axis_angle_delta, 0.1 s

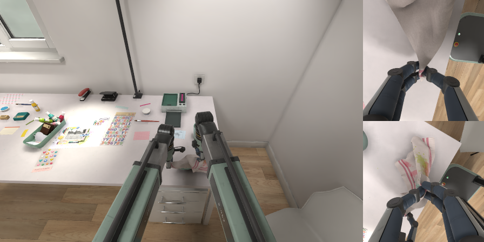R 547 -72 884, 0 0 -100, -89 -46 0, 0, tips 0 -5 146, 12 5 147, -12 5 148. L 547 81 809, 0 -1 -100, -100 -6 0, 0, tips 0 3 145, 12 -4 146, -12 -3 147. Camera 44 2 1574, 74 2 -67, 3 -100 0

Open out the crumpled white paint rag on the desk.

right position: 0.7 5.9 0.2; rotation: 0.00 0.00 1.00 3.0; thumb: 0.0 3.5 -2.5; index: 0.0 -2.8 -1.7; middle: 0.0 -2.9 -1.9
left position: 0.8 6.3 -0.5; rotation: 0.24 0.01 -0.97 2.1; gripper: 0.1; thumb: 0.0 -3.2 -2.3; index: 0.0 2.7 -1.6; middle: 0.0 2.7 -1.7
